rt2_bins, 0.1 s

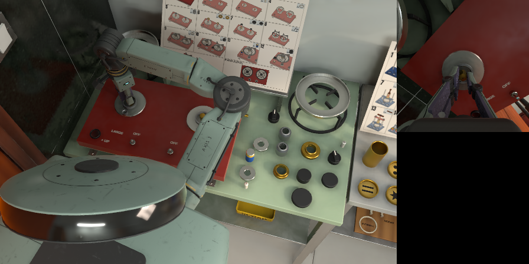R 591 321 858, 0 0 -100, -55 -84 0, 16. Base. Camera 32 -237 1918, 43 24 -87, 41 -91 -5

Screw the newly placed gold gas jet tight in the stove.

0 128 128 128 129 128 87 255 128 128 128
